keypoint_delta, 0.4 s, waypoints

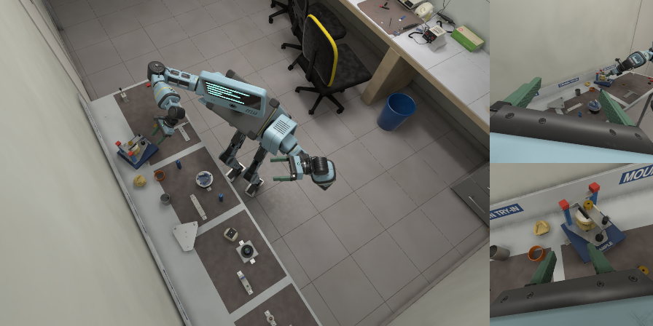R -439 1513 925, -63 68 -37, -51 0 86, 60. L 189 1240 610, -100 7 -5, -3 33 94, 110. Base. Camera 2513, 4 89 46, 100 -4 0

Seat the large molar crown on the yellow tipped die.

R384500573479499518499498528 L500500500 B500500500
